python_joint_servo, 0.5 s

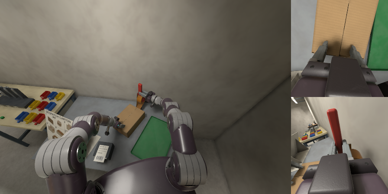R joints 15 80 30 29 -63 -68 39, 713 -169 268, 76 65 0, 65 -76 -5, 22. L joints -6 41 69 40 66 20 -105, 532 68 122, 30 -34 -89, -76 -65 0, 74. Torso joints 866. Base. Camera 21 -23 962, 66 -18 -73, -26 -97 0
right.servo_j([0.254, 1.388, 0.532, 0.502, -1.092, -1.187, 0.673])
right.gripper.move(0.022)
left.servo_j([-0.107, 0.722, 1.204, 0.705, 1.153, 0.347, -1.825])
left.gripper.move(0.074)
torso.move(0.866)
base.move(0.000, 0.000, 0.000)

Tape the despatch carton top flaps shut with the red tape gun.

right.servo_j([0.213, 1.120, 0.735, 0.664, -1.018, -1.209, 0.518])
right.gripper.move(0.012)
left.servo_j([-0.109, 0.738, 1.208, 0.690, 1.162, 0.342, -1.830])
left.gripper.move(0.075)
